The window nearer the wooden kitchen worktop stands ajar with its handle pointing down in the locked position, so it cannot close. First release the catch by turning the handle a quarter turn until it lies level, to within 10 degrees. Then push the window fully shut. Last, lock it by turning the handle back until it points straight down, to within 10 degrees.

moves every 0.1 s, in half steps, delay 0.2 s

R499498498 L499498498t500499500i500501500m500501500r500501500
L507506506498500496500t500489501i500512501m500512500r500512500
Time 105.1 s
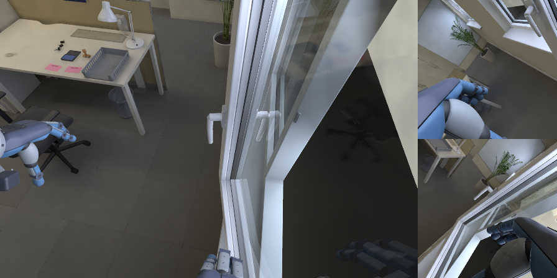C555 R500585250500600500519500598081t513490603i518589604m503590605r489590602e440587194 L425595307500600500481500402081t513510603i518411604m503411605r489410602e385584216

L516520519498500490500i500514501
L532538537497500482500t500486501i500513501m500512500r500512500
L545552551496500474500t500488500i500511500m500512500r500512500
L553560561494500470500t500495500i500502500m500501500r500507500
L555562562495500467500t501481498i500510499m500506499r500506500
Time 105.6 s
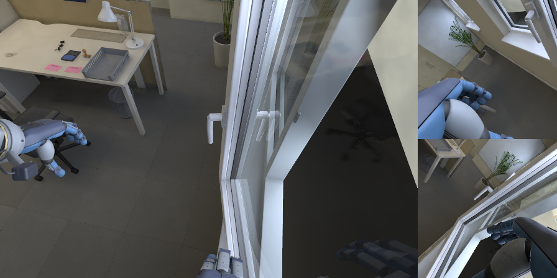C555 R500585250500600500519500598081t513490603i518589604m503590605r489590602e440587195 L432602314512599497480500402057t513495605i518427606m503425605r489425602e387583221

L555564562495500465500t500496500i500502500m500502500r500503500
L557562559494498464500t501480497i500512499m500509499
L557560559493498462500t499505500i500499500m500503500
L555558555495500461500r500501500
L552556554495500461500
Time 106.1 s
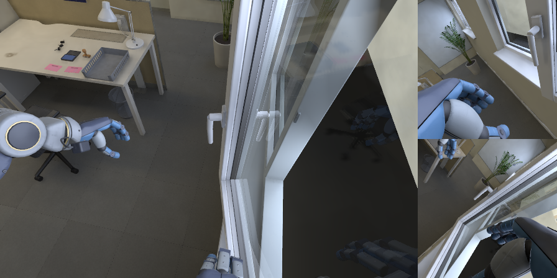C555 R500585250500600500519500598081t513490603i518589604m503590605r489590602e440587195 L448619331543590491481499402031t513479603i518437605m503433605r490431602e391583235

L551552551493500462500
L549550547493500462500
L549546541493500462500
L547542537493498462500
L547538535493498462500
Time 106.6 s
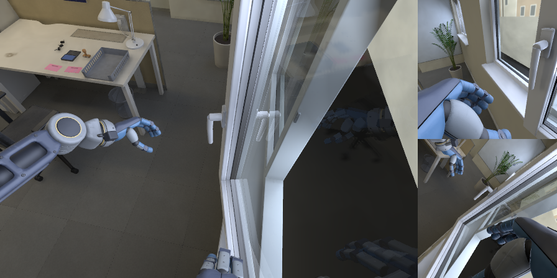C555 R500585250500600500519500598081t513490603i518589604m503590605r489590602e440587195 L463633344570570486480500402044t512489604i518433605m503432605r490432602e396585251

L545534531493498462500
L542532528493500462500
L540528523495500461500
L539526521495498461500
L537522517493498462500
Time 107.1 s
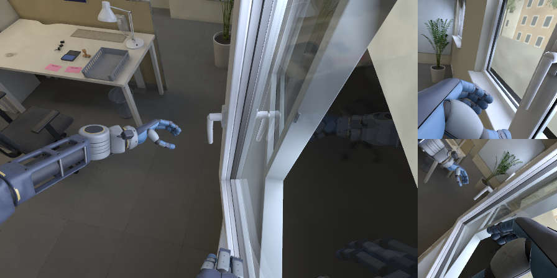C555 R500585250500600500519500598081t513490603i518589604m503590605r489590602e440587195 L476642353590541483481500402044t512489604i518433605m503432605r490432602e399591267

L534518514493500462500
L532514509493500462500
L533510506493498462500
L529508501495498465500
L523504499496500469500
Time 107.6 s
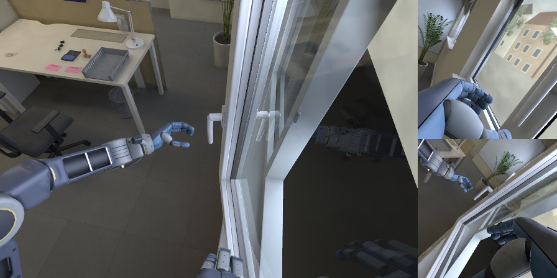C555 R500585250500600500519500598081t513490603i518589604m503590605r489590602e440587195 L485646357598507482482500402044t512489604i518433605m503432605r490432602e402600281

L518502497496500476500
L514500497497500482500
L507498495498500490500
R498500496
L499498498499500498500
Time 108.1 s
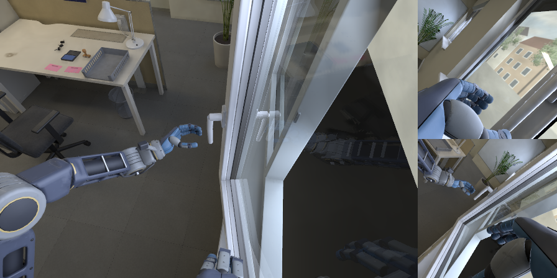C555 R500585250500600500519500598081t513490603i518589604m503590605r489590602e440587194 L490646357598487482482500402044t512489604i518433605m503432605r490432602e405605287

hold
hold
L498498496
L502496495
L516488491
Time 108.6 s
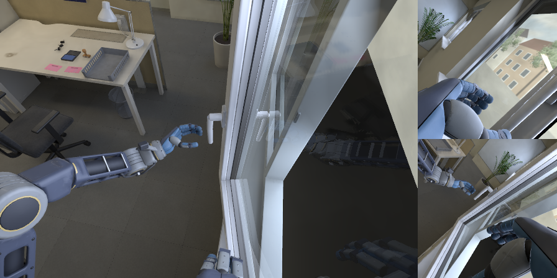C555 R500585250500600500519500598081t513490603i518589604m503590605r489590602e440587194 L490646357597486482482500402044t512489604i518433605m503432605r490432602e405605287

L531482487t501498500i500501500r500502500
L550482484t501491500i500505500m500502500
L558486483t500495500m500505500r500505500
L549490482t500496500i500504500r500505500
L534492477i500502500m500504500
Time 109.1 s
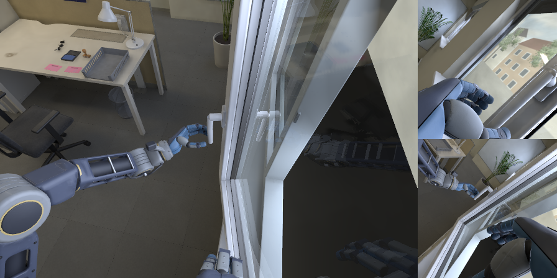C555 R500585250500600500519500598081t513490603i518589604m503590605r489590602e440587194 L499643355597486482482500402036t513484604i518436605m503434605r490434602e409605286

L519494473t501489498i500507499
L507496469t500499500i500501500m500500501
L501498471496500500500t501489498i500507499m500503500
L500496474491500499500t499505501i500497500m500501500
L502492469482500499500
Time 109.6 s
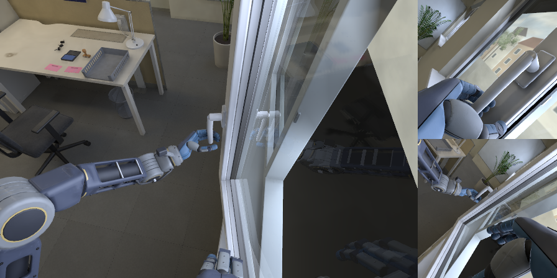C555 R500585250500600500519500598081t513490603i518589604m503590605r489590602e440587194 L504642349597486483483499402028t513478604i518438605m503438605r490438602e411603283

L504488462474500500500m500499500
L508486456467500498500i499507500
L511482452462498498500i499509500r500506500
L512478454462498498500i499511500r500507499
L512474454460500497500i499513500r500508499
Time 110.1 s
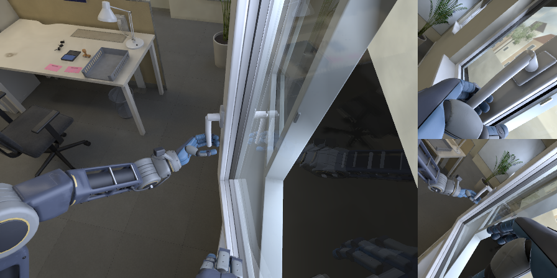C555 R500585250500600500519500598081t513490603i518589604m503590605r489590602e440587194 L504640344598481489485475404036t512482604i518431605m503438605r489433602e408597275

L510472457460500497500i499514500r500508499
L509468458461500499500i499515499r501508499
L509466459461500499500i500516499
L509462464461498499500i500516498r501507500
L510460466462498498500i500516498
